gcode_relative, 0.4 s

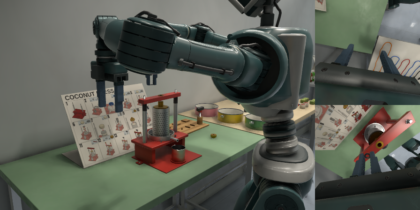R 442 -47 315, 0 0 -100, -77 -63 0, 14. L 400 300 302, 0 0 -100, -94 35 0, 70. Base. Camera -38 929 485, 41 -88 -24, -91 -42 0

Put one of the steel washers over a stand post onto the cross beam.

T1 G91 G1 X2.1 Y48.1 Z-14.1 A-0.3 B0.3 C0.3 S11.3
